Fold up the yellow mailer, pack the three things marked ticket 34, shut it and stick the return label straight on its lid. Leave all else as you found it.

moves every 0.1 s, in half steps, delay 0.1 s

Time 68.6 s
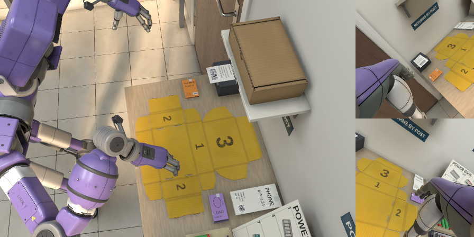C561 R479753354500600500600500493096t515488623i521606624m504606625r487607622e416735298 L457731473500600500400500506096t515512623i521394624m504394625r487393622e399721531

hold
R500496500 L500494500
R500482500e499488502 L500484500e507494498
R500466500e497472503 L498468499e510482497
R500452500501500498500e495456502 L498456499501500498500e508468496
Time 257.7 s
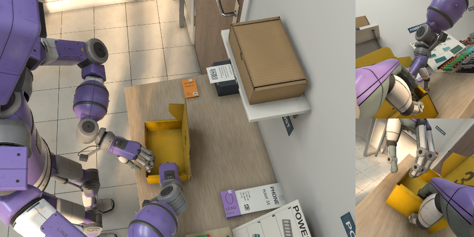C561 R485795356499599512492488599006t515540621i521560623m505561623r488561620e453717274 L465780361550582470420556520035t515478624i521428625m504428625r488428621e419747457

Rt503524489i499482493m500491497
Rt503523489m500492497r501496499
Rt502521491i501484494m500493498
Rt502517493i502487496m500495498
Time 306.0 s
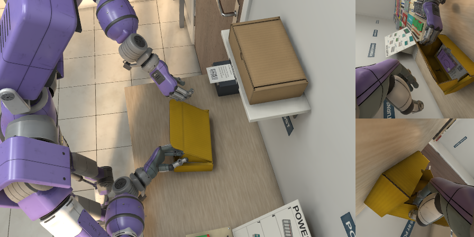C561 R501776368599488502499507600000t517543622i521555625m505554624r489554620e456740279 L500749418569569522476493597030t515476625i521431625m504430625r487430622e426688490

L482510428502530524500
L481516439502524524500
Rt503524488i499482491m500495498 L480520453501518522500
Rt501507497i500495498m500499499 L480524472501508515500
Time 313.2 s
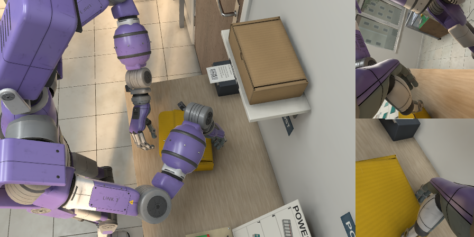C561 R518783383474592471583537543078t515501625i521593625m504593626r487591622e476737320 L471780388544582463549512587033t515475624i521428625m504426625r487427622e448691477

L511502504497512516500t500500501i500501500m500501500e521488475
R501500503497498503500t501510500r500498500 L514502503t500496500i500503500m500502500
R501500503496498507500t501503500i500495500r500497500 L519502500t499504501i500500501
R505498504493500514500t501498499i500496500r500497500 L520500498500500500500t499503500
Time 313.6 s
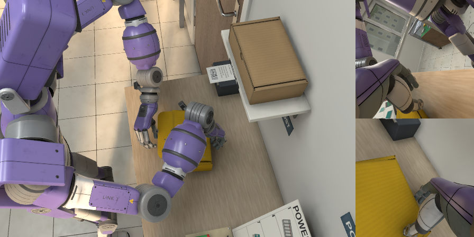C561 R519782383473591470582539543061t515512626i521587626m504589626r487587622e476737321 L473780389534585459553519583026t516472624i521431625m504430625r487430622e453687471

R507494504490500522500t500495499m500499500r500497500 L523500500t498505500i500499500e503506497
R508494507487500527500t500489499i501505500m500504500r500508500 L529500501t496506500e503506497
R506494508487498527500t500490499i502505500m500505500 L534500501t495506500e506506496
R502496507490498522500 L540498501t493507501e510506491
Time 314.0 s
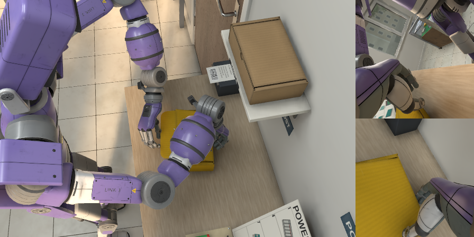C561 R520781383460584463576553538073t515505625i519594625m504590626r487589622e479732328 L476780389534585459552519583026t520472624i521431625m505431625r487430622e453688470

R497500503495498515500 L544500500t492507501e510508491
Rt500499500i503494501 L549500500t490508501e510510491
Ri504492501 L549502500t490508500e510514489
Ri504490502 L542502500t492506500e508514490
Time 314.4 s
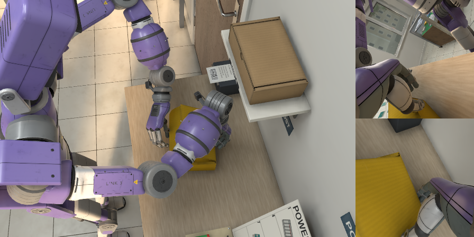C561 R521780384454579460572560536082t515500624i518600624m504594626r487593622e480729335 L484780389534585459552519583030t516476625i521431625m505431625r487430622e455689469

R493504502499498504500i504490502 L534498499499500497500t493505500e504512493
Ri504490502 L522498499499496497500e499508502
Rt501505501 L509498499500490500500e492508512
Rt501507501i503492501 L503494499500480500500t493503499e479510525
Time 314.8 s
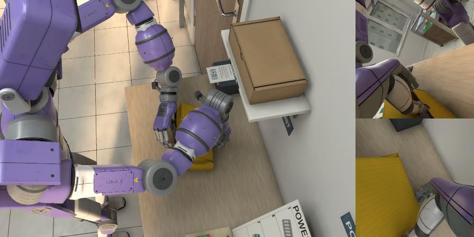C561 R520780384453578459570561536084t514495624i521595625m504594626r487594622e480728336 L489781389534585460551520584032t515478625i521431625m505431625r487430622e456691468

Rt501508501 L501490496498470499500t494502499
Rt501509501i501493500 L499490496498464499500
Rt502509501 L498492495498460499500t496500499
Rt502509501i500494500 L498494493500458500500t503496500i500502500
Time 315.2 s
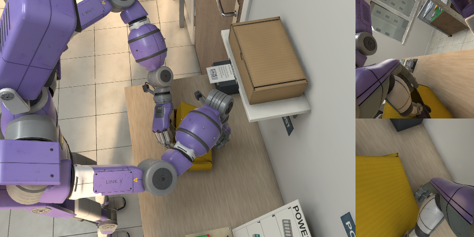C561 R520780384453578459570561536081t513497624i523593625m504594626r487594622e480728336 L488780388541585467532521592033t510479624i521431625m504431625r488429622e451694473

Rt503509501 L497498490500458500500t505490499i500504499m500502499
R497502501i499494501 L495500490501458498500t506485498i499507499m500503499
L494500492501458498500t502500500i500498500m499499500
L496498492501460498500t501505501r499501500
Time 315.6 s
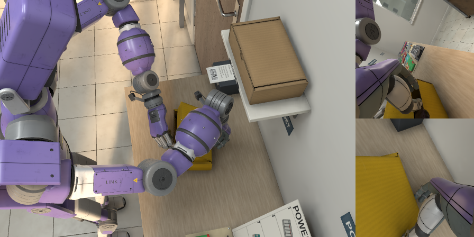C561 R520780384453578459570561536078t514501624i522593625m504594626r487594622e480728336 L487780386549585480505520598019t515468623i521436625m504433624r488429622e445702478

Rt504506501 L498498495500464500500m500498501r499502500
L499500497498472499500e478550503
L501500498499482497500
Ri500495500 L502500501501490498500r499501500
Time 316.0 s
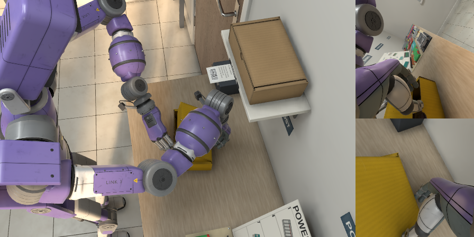C561 R520780384453578459570561536076t515502625i522593626m504594626r487594622e480728336 L486779385552585491483521596029t515475624i521431625m504431625r488430622e439713480

Rt503504500
Rt503502500
Ri499496501
Rt503501501 Lr499499500
R496502499503502497500t503500500 L499504502500500500500
R494504498504504493500i500496500 L497508503
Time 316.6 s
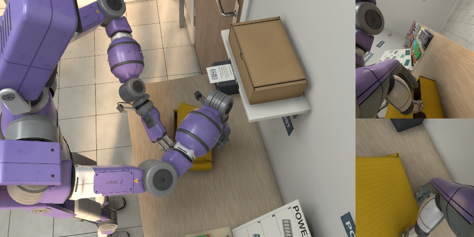C561 R520780384453578459570561537075t515503625i521592626m504594626r487594622e480728336 L486779385553585492481521596030t515475624i521431625m504431625r488431621e439716480

R492506497507506486500t503499500 L497510503500502500500r499498501
R489508496509508480500t503499500i501498500 L497510503
R487510494510506476500t503499500 L497510501
R487512495512502477500t503498500 L497512501
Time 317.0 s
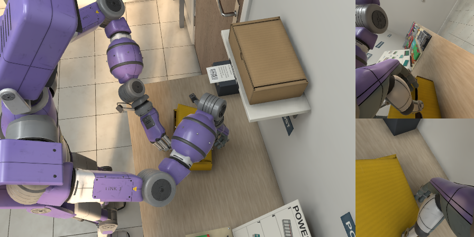C561 R519781384460585466578551536074t515503625i521591626m504594626r487594622e479732330 L485781385552585492482521596030t515475624i521431625m504431625r488432621e438717480

R489510496509500480500t503497500i500499500 L497514501r499497501
R491510497506500487500i500501500 L497512501r499496501
R492510497505500491500t502497500 L500510500
R493510496506500489500t502497500 L500508500r499495501
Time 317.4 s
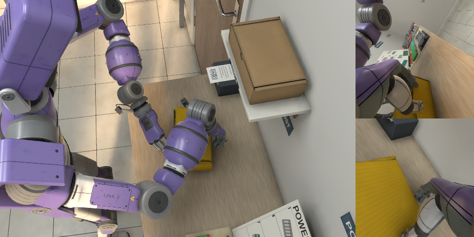C561 R518782383470591471583540539076t516502625i521591626m504594626r487594622e477736323 L484784386552585492482521596030t515475624i521431625m504431625r488432621e436719480

R493512496508500484500t502497500 L496502501
R491514495510500478500i500501500 L489494501r498494501
R489514494510500476500 L477486500
R489512494510500476500t500499500e480516459 L468484500
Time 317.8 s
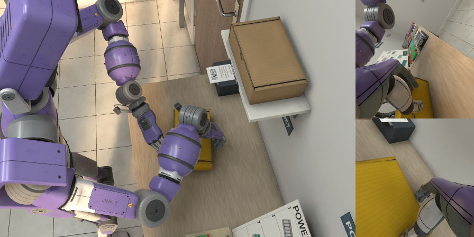C561 R518783383481595476587528541079t517499625i521592626m504594626r487594622e475739318 L482784386553585492482521596030t515475624i521431625m504431625r487428622e435720480

R493510496509500480500 L470486502r501502500
R495508496506500487500 L478490501r501503499
L489496501r501503499
Rt499500500
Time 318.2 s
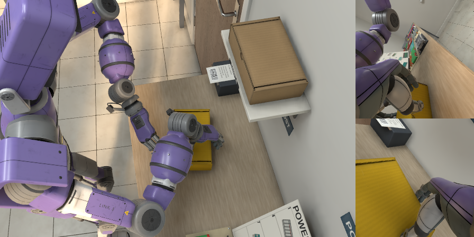C561 R517785383492598481589516542079t516499625i521593626m504594626r487594622e472742312 L476781386553585492482521596030t515476624i521431625m504431625r487429622e432719482

R499504497501500498500
Rt499500499
Rt499500499
hold
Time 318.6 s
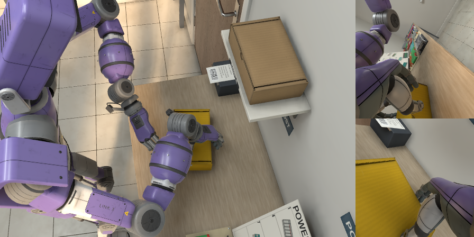C561 R517785383492598481590515542080t516499624i521593626m504594626r487594622e471742311 L476781386553585492482521596030t515476624i521431625m504431625r487430621e432719482

R501502498t498498500i500503500m500503500r500503500 Lt500499500i500501500m500501500r500502500
R503490499i500504500 L504500512497498501500t500496500i500502500
R505474498t498500501i500501500m500501500r500501500 L510502527494494500500t500499500i500501500
R506444500i500498500m500499500 L517502555487486502500
R506428500500498500500t501505501i500498500m500498500r500498500 L525502576478482501500
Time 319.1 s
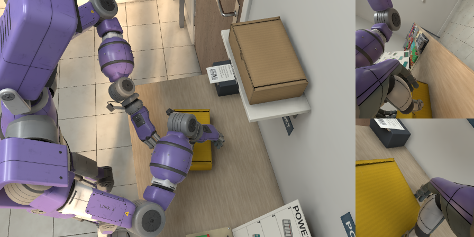C561 R517783382492598481590515542084t514497624i521597626m504596626r487596622e472741311 L477781388553585491480523595026t515473624i521432625m504432625r487431621e430719484

R508440496504488501500t501501500i500501500m500501500r500496500 L533502596475478500500
R509468492509476503500t501511501i500495501m500497500 L535504603472476501500
R510496489511470506500t500500499i500498500m500498500r500499500 L532504593475478500500
R510508489511470506500t500506500i500497500r500499500 L528504579477480499500
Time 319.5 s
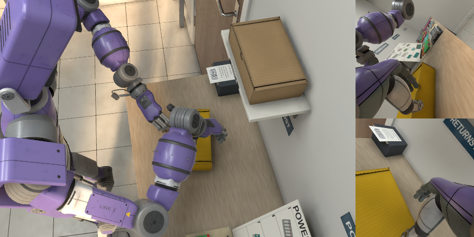C561 R519771382493598484586514550078t515502625i521595626m504595626r487592622e474737309 L483781406554583484466538586027t515474624i521432625m504432625r487432621e412719490

R510512491511472504500t500497499i500503499 L527504570479482499500
R508512490511474504500t500503500i500499500m500499500 L525502563478484497500
R506512489511472504500t500497500i500499500 L525500557475484493500
R503512484511468504500m500499500 L526502553472484488500
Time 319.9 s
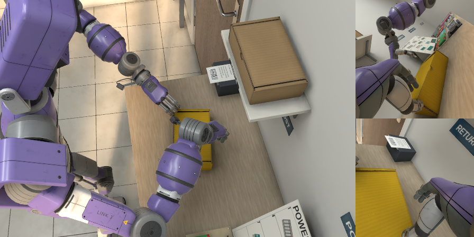C561 R521773380492599490573513567074t515504624i521593625m504593626r487592622e473737303 L488782420556580478457551574028t515474624i521432625m504432625r487432621e397726489

R497508478510466501500 L529500550471484486500
R489502471509462499500 L529502550469482485500
R484496465510462497500 L527500550467482485500
R481494462510462495500 L527502550467482485500
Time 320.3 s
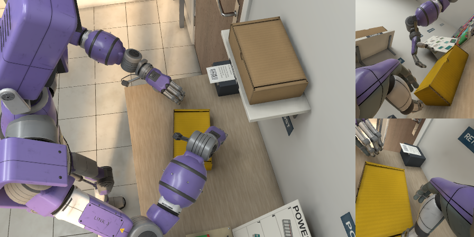C561 R520775376493600495555508583075t515502625i521592626m504592626r487592622e471736297 L494782431565569469454568557028t515474624i521432625m504432625r487432621e387740481

R478494461508462494500 L528502548469482485500
R477494463508462494500 L530502542475478487500
R479494463508462494500 L531502538478472490500
R481496464508462496500 L531500532484466492500
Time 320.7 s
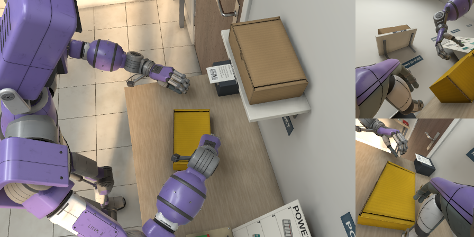C561 R516773369497600500530501595075t515502625i521592626m504592626r487592622e467735288 L500781440576555465456583535028t515474624i521432625m504432625r487432621e386751470

R482496466506464496500 L531500527491462495500
R486496474505472498500 L530500523495462496500
R489498482503482497500e495490484 L530500523496460499500
R494500492503492499500 L531500521496462499500
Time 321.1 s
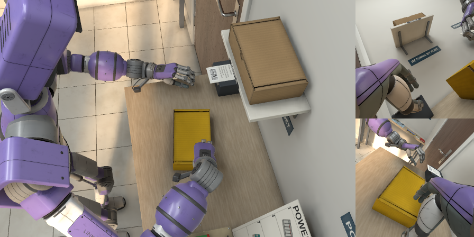C561 R512772362500600505506495600075t515502625i521592626m504592626r487592622e464734282 L507781447585549481454587516028t515474624i521432625m504432625r487432621e385760458

R497500497500496500500 L531500521496462499500
R500500500 L529500520497464497500
L527498520496464499500
L520500515496472499500
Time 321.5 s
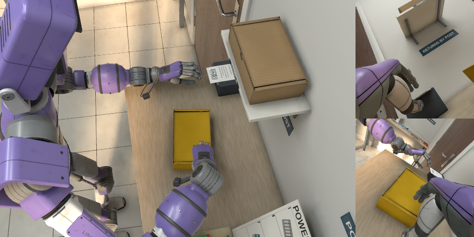C561 R512772361500600505502495600075t515502625i521592626m504592626r487592622e464732281 L513781453588547503453588501028t515474624i521432625m504432625r487432621e388767442

L514500509498482499500
L507502504
L504500501500496500500
hold
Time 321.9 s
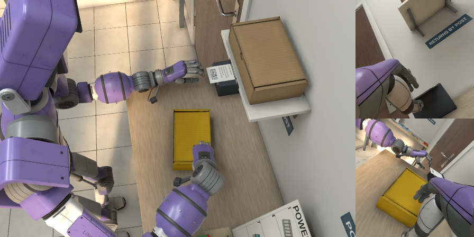C561 R512772361500600505502495600075t515502625i521592626m504592626r487592622e464732281 L516781455587547514453588493028t515474624i521432625m504432625r487432621e392770431

hold
hold
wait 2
L500498500
hold
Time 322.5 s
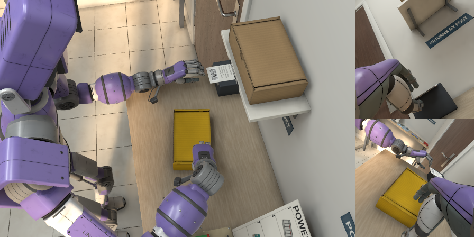C561 R512772361500600505502495600075t515502625i521592626m504592626r487592622e464732281 L517781455587547515454588492028t515474624i521432625m504432625r487432621e392770431

hold
hold
L510502501r500502500
L521502505t500495499i500503499m500502499
L536504506t500499500i500501500m500502500
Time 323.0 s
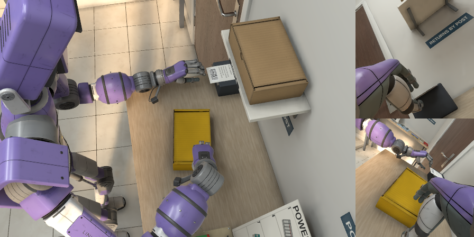C561 R512772361500600505502495600075t515502625i521592626m504592626r487592622e464732281 L518781456587547515454588492027t515474624i521432625m504432625r487433621e393770431

L542506508t500496500i500502500m500501500r500504500
L538502507t501491498i500504499m500502499
L528500505t500497500i500503500m500504500r500504500
Lt500498501i500503501
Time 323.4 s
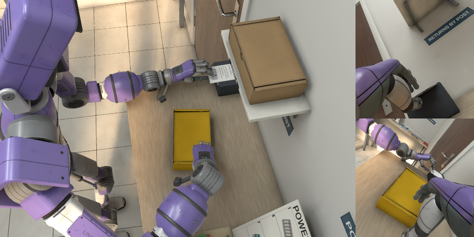C561 R512772361500600505502495600075t515502625i521592626m504592626r487592622e464732281 L525782457587547515454588492017t516467623i521436624m504434624r487436621e401770432

Lm500503501
L500500500t500499500i499500500m500501500
Lt501491497i500505498m500503499r500505500
Lt500495500i500506500m500505500r500504500
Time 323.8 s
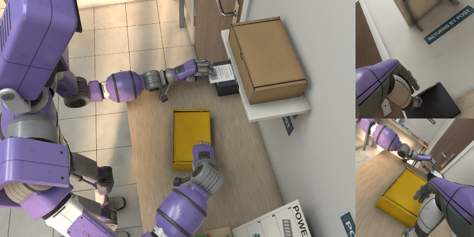C561 R512772361500600505502495600075t515502625i521592626m504592626r487592622e464732281 L526782457587547515454588492014t515467624i521437625m504438625r487438621e403770432

Lt499498501i500503501r500505500
Lt499500502i500502501m500504501r500505500
Lt500497500i500505500m500505500
Lt500495500i500506500m500505500r500505500
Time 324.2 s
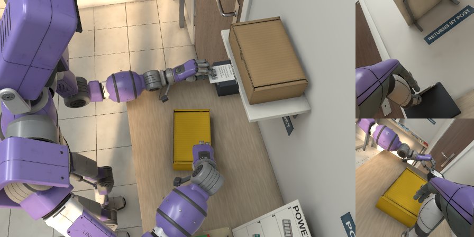C561 R512772361500600505502495600075t515502625i521592626m504592626r487592622e464732281 L526782457587547515454588492005t515463625i521442626m504443626r487445621e403770432

Lt500495500i500506500m500506500
Lt500495498i500503498m500502499r500504500
Lt501486494i499507496m500503497
Lt503479490i499510495m500505496r501503499
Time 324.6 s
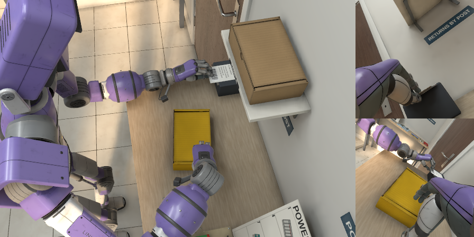C561 R512772361500600505502495600075t515502625i521592626m504592626r487592622e464732281 L526781457587547515454588492000t515461625i521446626m504446626r487449622e403770432

Lt503479491r501504498
Li500510496m500506497
Lt502481492
Li499510496
L500496500
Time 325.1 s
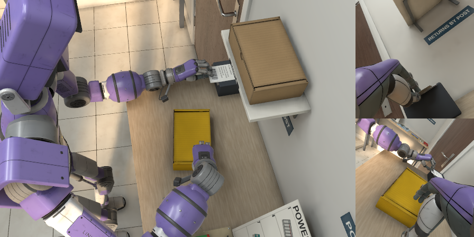C561 R512772361500600505502495600075t515502625i521592626m504592626r487592622e464732281 L527781457587547515454588493000t515459624i522447625m504446625r487449622e403770432

L500484500
L500470500
L498456499
L494440498
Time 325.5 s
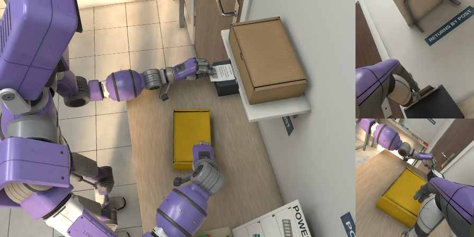C561 R512772361500600505502495600075t515502625i521592626m504592626r487592622e464733281 L527778457587547515454588493000t515458623i521447625m504447625r487451621e402770433

L492426497
L491420495498506499500
L487424489501516498500
L484444480501526498500
